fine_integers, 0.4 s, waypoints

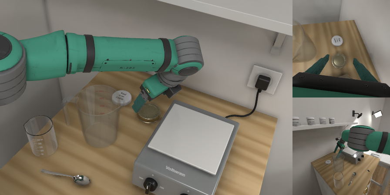R 593 -581 970, 47 8 -88, 36 -93 10, 100. Camera -40 -322 1603, 69 -27 -68, -32 -95 5
59262,-58099,96952,29766,5917,7687,10044

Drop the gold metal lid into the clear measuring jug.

59334,-57974,92031,30875,7127,6226,10044
